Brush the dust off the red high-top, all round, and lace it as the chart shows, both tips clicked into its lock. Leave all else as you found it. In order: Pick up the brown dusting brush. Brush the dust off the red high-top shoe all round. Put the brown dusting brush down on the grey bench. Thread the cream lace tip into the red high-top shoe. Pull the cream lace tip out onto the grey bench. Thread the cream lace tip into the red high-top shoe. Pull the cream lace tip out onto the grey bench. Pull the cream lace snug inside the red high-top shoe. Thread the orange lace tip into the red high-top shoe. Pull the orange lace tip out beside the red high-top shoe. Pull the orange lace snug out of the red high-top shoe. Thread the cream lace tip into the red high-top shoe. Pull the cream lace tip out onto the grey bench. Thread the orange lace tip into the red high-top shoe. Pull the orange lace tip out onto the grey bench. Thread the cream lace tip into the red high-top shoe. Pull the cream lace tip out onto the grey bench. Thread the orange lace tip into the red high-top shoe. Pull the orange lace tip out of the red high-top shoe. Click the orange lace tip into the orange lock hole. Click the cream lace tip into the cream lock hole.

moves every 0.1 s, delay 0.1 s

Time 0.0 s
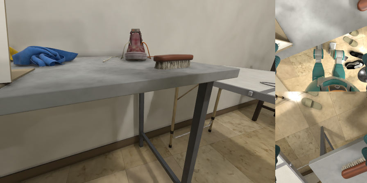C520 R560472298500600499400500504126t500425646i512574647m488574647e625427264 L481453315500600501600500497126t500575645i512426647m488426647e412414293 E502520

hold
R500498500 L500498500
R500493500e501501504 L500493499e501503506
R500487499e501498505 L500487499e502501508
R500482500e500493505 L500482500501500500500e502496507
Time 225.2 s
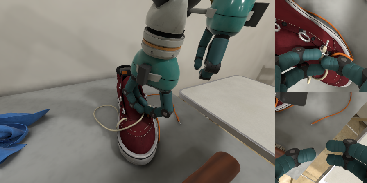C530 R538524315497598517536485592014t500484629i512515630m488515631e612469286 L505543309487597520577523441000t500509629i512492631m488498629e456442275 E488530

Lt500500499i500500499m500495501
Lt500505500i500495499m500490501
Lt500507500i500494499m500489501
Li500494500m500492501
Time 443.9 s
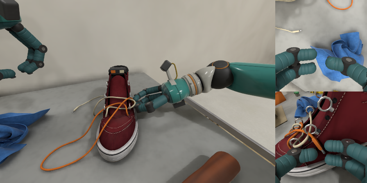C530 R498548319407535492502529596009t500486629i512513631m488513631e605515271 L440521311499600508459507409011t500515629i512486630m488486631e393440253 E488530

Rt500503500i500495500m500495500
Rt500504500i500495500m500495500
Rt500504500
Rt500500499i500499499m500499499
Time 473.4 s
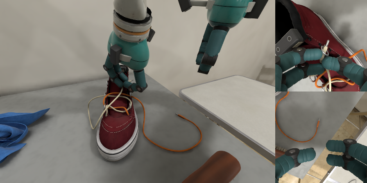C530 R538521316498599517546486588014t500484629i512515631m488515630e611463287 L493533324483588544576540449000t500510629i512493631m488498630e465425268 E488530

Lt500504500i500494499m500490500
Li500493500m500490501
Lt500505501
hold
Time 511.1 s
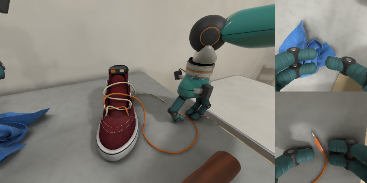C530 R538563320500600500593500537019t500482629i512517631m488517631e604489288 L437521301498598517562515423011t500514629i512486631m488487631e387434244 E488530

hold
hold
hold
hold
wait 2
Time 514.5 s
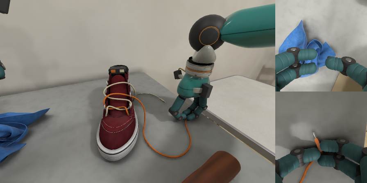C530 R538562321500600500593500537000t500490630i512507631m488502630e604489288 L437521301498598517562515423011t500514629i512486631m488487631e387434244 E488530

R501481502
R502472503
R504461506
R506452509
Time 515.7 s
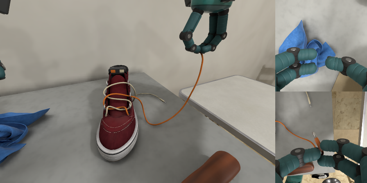C530 R538515329500600500593500537000t500491630i512507632m488502629e604466292 L437521301498598517562515423011t500514629i512486631m488487631e387434244 E488530

R448514488502498498500
R448517488504494497500
R449521488507487494500
R453524489510482492500
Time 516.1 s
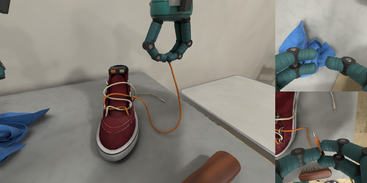C530 R516520324504600503590495543000t500491630i512507632m488502629e587470299 L437521301498598517562515423011t500514629i512486631m488487631e388434244 E488530

R458520491510483492500e455502507
R462514492508486493500
R465510493506489494500
R468509493504491494500
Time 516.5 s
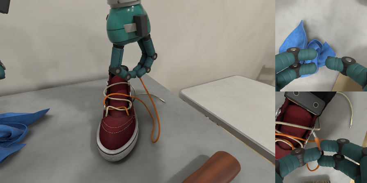C530 R499528320513597518576478561000t500491630i512507632m488502629e568472302 L437521301498598517562515423011t500514629i512486631m488487631e388434244 E488530

R475505496503494496500
R483504497502496497500
R492502498
R497500499501499500500
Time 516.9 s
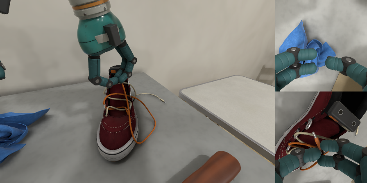C530 R490531319517596523570472566000t500491630i512507632m488502629e555473302 L437521301498598517562515423011t500514629i512486631m488487631e388434244 E488530

hold
hold
R501502500
R501505501
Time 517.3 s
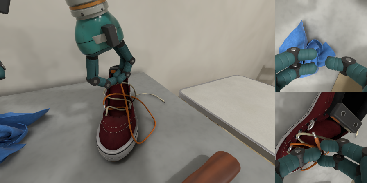C530 R489531319517596524569471566000t500491630i512507632m488502629e554473302 L437521301498598517562515423011t500514629i512486631m488487631e388434244 E488530

R501508501
R501509501
R500507502500501500500
R499504502
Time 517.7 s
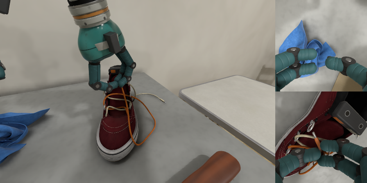C530 R489534319517596524569471566000t500491630i512507632m488502629e554474302 L437521301498598517562515423011t500514629i512486631m488487631e388434244 E488530

R498502502501500501500
R497501501
R496501501503499501500
R495501502505499501500
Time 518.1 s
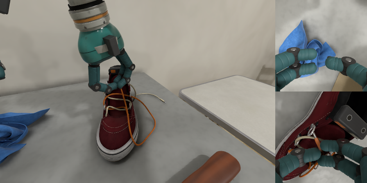C530 R488535320516596525570471566000t500491630i512507632m488502629e554475302 L437521301498598517562515423011t500514629i512486631m488487631e388434244 E488530

R495501502506499502500
R495501502506499502500
R495501502507499502500
R495501502507499502500
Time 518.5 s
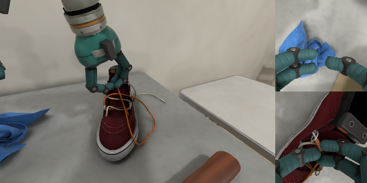C530 R486535321513593534569467564000t500491630i512507632m488502629e553475301 L437521301498598517562515423011t500514629i512486631m488487631e388434244 E488530

R495500502507499502500
R496500502507499502500e499497501
R497500501506499501500
R498500501504499501500
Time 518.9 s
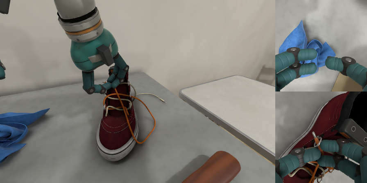C530 R484535322510590543569462561000t500491630i512507632m488502629e552475301 L437521301498598517562515423011t500514629i512486631m488487631e388434244 E488530

R498500501
R499501501501500500500
hold
R500500501t500505497i500494496m500498499
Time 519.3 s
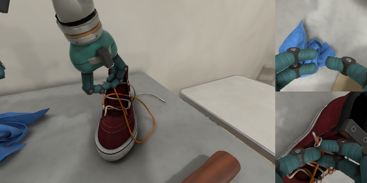C530 R484535322510588546569461561000t500491630i512507632m488502629e552475302 L437521301498598517562515423011t500514629i512486631m488487631e387434244 E488530

Rm500499499
Rt500503498i500497497m500502500
Rt500498499i500502498m500508501
Rt500495500i500506499m500511502
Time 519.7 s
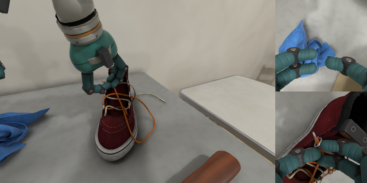C530 R484535322510588546569461561000t500491630i512507631m488502629e552475302 L437521301498598517562515423011t500514629i512486631m488487631e387434244 E488530

Rt500494500i500507499m500510501
Rt500495501
Rt500497500i500502500
Rt500499500
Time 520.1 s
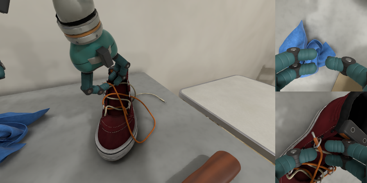C530 R484535323510588546569461561011t500485630i512513630m488513630e552475302 L437521301498598517562515423011t500514629i512486631m488487631e387434244 E488530

Rt500501500i500500501
Rt500501500
hold
hold
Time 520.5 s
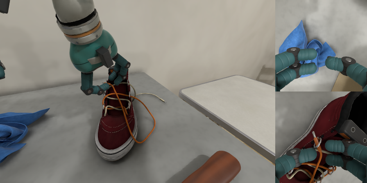C530 R484535322510588546569461561011t500485629i512514631m488514630e552475302 L437521301498598517562515423011t500514629i512486631m488487631e387434244 E488530

hold
hold
hold
hold
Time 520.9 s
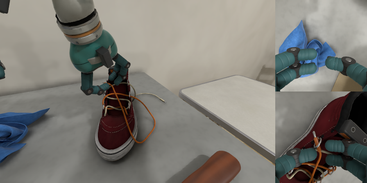C530 R484535322510588546569461561011t500485629i512514631m488514630e552475302 L437521301498598517562515423011t500514629i512486631m488487631e387434244 E488530

hold
hold
R499498499 Lt500502500i500499500m500498500
R500495497
R501490495 Lm500499500
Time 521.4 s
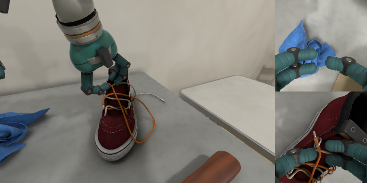C530 R484535322510588546569461561011t500485629i512514631m488514630e552475302 L437521301498598517562515423011t500515629i512486631m488486631e387434244 E488530

R505484494
R515476492
R526470490500499500500
R530471490498492498500
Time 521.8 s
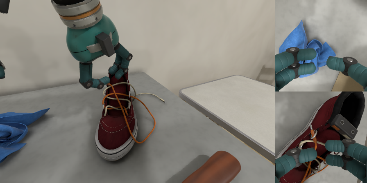C530 R486528320510588546569461561011t500485629i512514631m488514630e555471302 L437521301498598517562515423014t500516629i512485631m488485631e388434244 E488530

R528478490497482494500e533479501 L502500501
R521490490495467490500e533482499 L508502506499503500500
R514502490494455488500e531489497 L517503512497506501500
R511509490495449487500e531494496 L530505522495509501500
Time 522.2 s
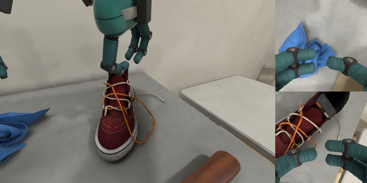C530 R498519315504590544547459578011t500485629i512514631m488514630e569464303 L438521302499599517561514422014t500516629i512485631m488485631e389434246 E488530

R511510490497447487500e531495495 L541506529494512501500
R511510491499447488500e531495494 L545507532494514501500
R510509491501446490500e532495492 L545508532494515500500
R510509490503445491500e532495490 L544508531494514500500
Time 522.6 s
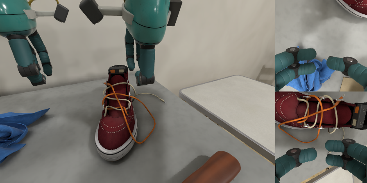C530 R502523311488592537472461588011t500485629i512514631m488514630e582461300 L454524313499600509547508412014t500516629i512485631m488485631e403438261 E488530

R510509490506445492500e531495489 L541508528495512500500
R511510490508446493500e529496488 L534510519496508500500
R511511490510446494500e528497487 L525512511498505499500
R510509490512447495500 L516509505
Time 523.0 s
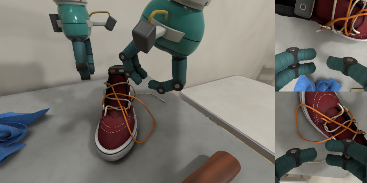C530 R506527306472592528414463535011t500485629i512514631m488514630e595459296 L471527324500600500531500405014t500516629i512485631m488485631e422446273 E488530

R509509490513449496500 L509507502501500500500
R508508492511458498500 L504504501
R506506495508471499500
R503503498505485500500
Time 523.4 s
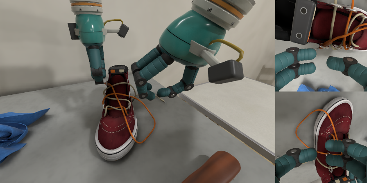C530 R509530302460590520411467470011t500485629i512514631m488514630e606458291 L476530325500600500529500404014t500516629i512485631m488485631e426449275 E488530

R500501500502495500500
hold
hold
L500501500504499498500
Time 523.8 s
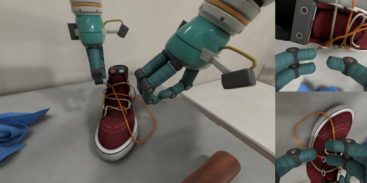C530 R510531301457588517418469451011t500485629i512514631m488514630e607458289 L476531325500600500530500404014t500516629i512485631m488485631e426449275 E488530

R500499500 L500503500509499496500
L500504501514498494500
L500506501516498492500
L501507501511498494500
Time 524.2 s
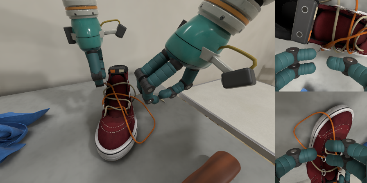C530 R510531301457588517418470451011t500485629i512514631m488514630e607458289 L476532326505599512532510406014t500516629i512485631m488485631e421448273 E488530

L502508501505499497500
L503506502502500499500
L502505501
hold
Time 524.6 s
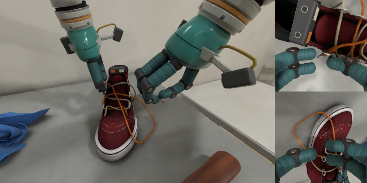C530 R510531301457588517418470451011t500485629i512514631m488514630e607458289 L477534327510597523534518408014t500516629i512485631m488485631e417448271 E488530

hold
hold
Lt500495500i500505500m500504500
Lt500494500m500505500
Li500506500m500505500
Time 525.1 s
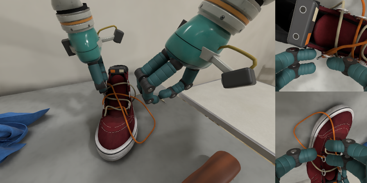C530 R510531301457588517418470451011t500485629i512514631m488514630e607458289 L477535327511597523534519408012t500515629i512486631m488486631e417449271 E488530

Lt500496500i500506500m500505500
Lt500497500i500506500m500505500
Lt500496500i500506499m500505500
Lt500496500i500504499
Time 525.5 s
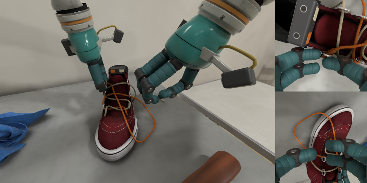C530 R510531301457589517418470451011t500485629i512514631m488514630e607458289 L477535327511597523534519408001t500510630i512492632m488492631e417449271 E488530

Lt500499498i500504497m500502498
Lt500497496i500506496m500503497
Lt500494494i500508494m500505496
Lt500494496
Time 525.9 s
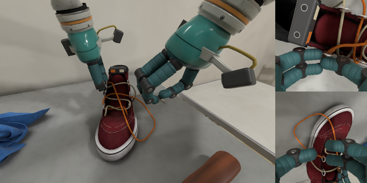C530 R510531301457589517418470451011t500485629i512514631m488514630e607458289 L477535327511597523534519408000t500507628i512494631m488496629e417449271 E488530

Lt500494497i500508496m500504498
hold
hold
L500500500m500504498
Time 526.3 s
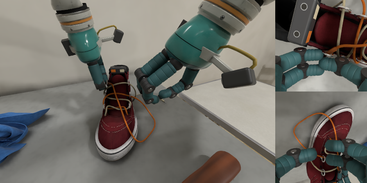C530 R510531301457589517418470451011t500485629i512514631m488514630e607458289 L477535327511597523534518408000t500505627i512495630m488498628e417449271 E488530

L499499501499501499500
L497497502
L496496503499501498500t500495497i500507497m500503499
L496497503499501499500t500497499i500504499m500501500
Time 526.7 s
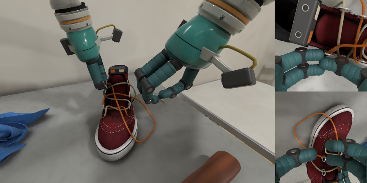C530 R510531301457589517418470451011t500485629i512514631m488514630e607458289 L477535327512597522533517407000t500506628i512496630m488498628e416449271 E488530

L496499503499501499500t500499500i500502500m500500501
L498499501i500502499
hold
hold
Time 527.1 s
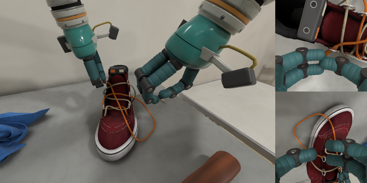C530 R510531301457588517418470451011t500485629i512514631m488514630e607458289 L475534328514597521532515407000t500506629i512497630m488497630e415450271 E488530

hold
R492506498501501498500t500497500i500502500m500502500
R483512497504503496500
R473518495506504494500t500498500m500502500
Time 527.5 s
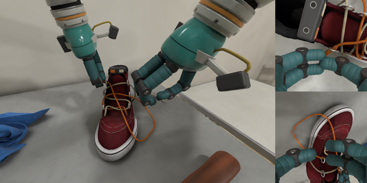C530 R508533301459589519417472452013t500484629i512514631m488514630e605459291 L475534328514597521532516407000t500506629i512497630m488497630e414449271 E488530

R468521495507505494500
R474521497505504495500e457518516
R485518500503503497500e474512508
R492514503
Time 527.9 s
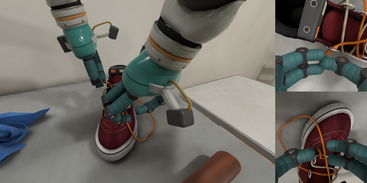C530 R497541300467590528413482455016t500483629i512515631m488516631e588467299 L475534328514597521532516407000t500506629i512497630m488497630e415450271 E488530

R495514503
R497510503
R498506502
R498503501
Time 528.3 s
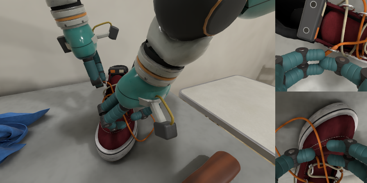C530 R495546301468590529412483455016t500483629i512515631m488516631e584471300 L475534328514597521532516407000t500506629i512497630m488497630e415450271 E488530

hold
R500500500
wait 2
R499502501
R499504501
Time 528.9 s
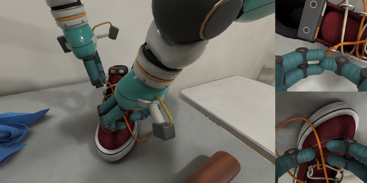C530 R495547301468590529412483455016t500483629i512515631m488516631e583472300 L475534328514597521532516407000t500506629i512497630m488497630e415450271 E488530

R499504501
R500500500
hold
Ri500501500
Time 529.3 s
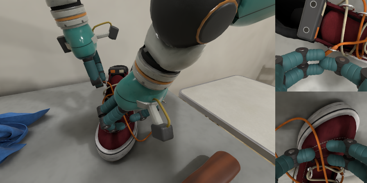C530 R494548301468590529412483455016t500483629i512515631m488516631e583472300 L475534328514597521532516407000t500506629i512497630m488497630e415450271 E488530

Ri500501500
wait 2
Rt500501500i500499500m500499500
Rt500505500i500495500m500495500
hold
Rt500504500i500495500m500495500
Rt500503500i500495500m500495500
Rt500503500i500495500m500495500
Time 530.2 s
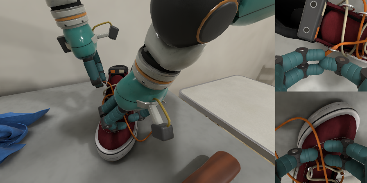C530 R494548301468590529412483455007t500487629i512511630m488511631e583472300 L475534328514597521532516407000t500506629i512497630m488497630e415450271 E488530

Rt500503500i500495500m500495500
Rt500504500i500495500m500495500
Rt500504500i500495500m500495500
Rt500504500i500495500m500495500
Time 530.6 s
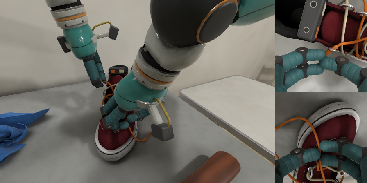C530 R494548301468590529412483455000t500491630i512506631m488506631e583472300 L475534328514597521532516407000t500506629i512497630m488497630e415450271 E488530

Rt500504500i500496500m500496500
Rt500505500
Rt500501499i500499499m500498499
Rt500503497i500497498m500495497
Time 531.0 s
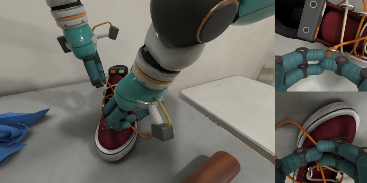C530 R494547301468590529412483455000t500494631i512502631m488503632e583472300 L475534328514597521532516407000t500506629i512497630m488497630e415450271 E488530

Rt500506495i500495497m500493496
Rt500508494i500494496m500492495
Rt500508495i500495497
hold
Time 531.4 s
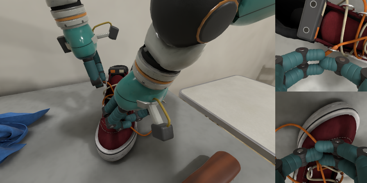C530 R494548301468590529412483455000t500494630i512500630m488503632e583472300 L475534328514597521532516407000t500506629i512497630m488497630e415450271 E488530

hold
R501497499500498500500
R502493499500497499500
R504488499501495499500
R505485499501493499500
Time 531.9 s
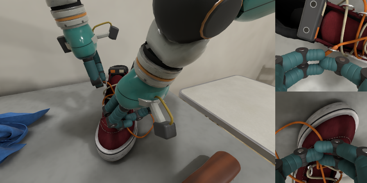C530 R495546301468590528413483453000t500494630i512499630m488503632e584471300 L475534328514597521532516407000t500506629i512497630m488497630e415450271 E488530

R507484501502490498500
R508485503502488498500
R510487506502487498500
R511489508502486497500
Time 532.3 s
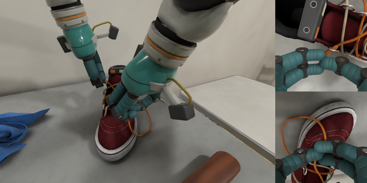C530 R498540301466590526420487441000t500494630i512499630m488503632e588464299 L475534328514597521532516407000t500506629i512497630m488497630e415450271 E488530

R512492510503485497500
R512495512503484497500
R512497514503483498500
R510498515503483498500
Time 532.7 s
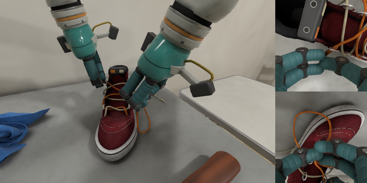C530 R502536305464591523432491427000t500494630i512499630m488503632e594458296 L475534328514597521532516407000t500506629i512497630m488497630e415450271 E488530

R508500512502487498500
R505500508502491499500
R503500505
hold
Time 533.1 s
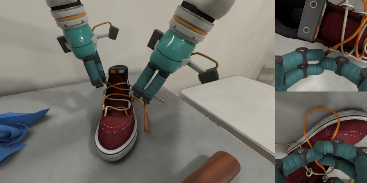C530 R506536310462591518451496413000t500494630i512499630m488503632e598455294 L475534328514597521532516407000t500506629i512497630m488497630e415450271 E488530

R500500500500499500500
hold
R500500500500500500500
hold
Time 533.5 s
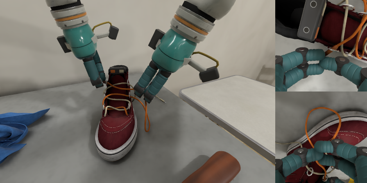C530 R506536311461591517452496412000t500494630i512499630m488503632e598455294 L475534328514597521532516407000t500506629i512497630m488497630e415450271 E488530

R498500500 L498500501
R496500501 L496500502
R493499503 L493499504
R492498505 L490499505
R491498505 L489499505
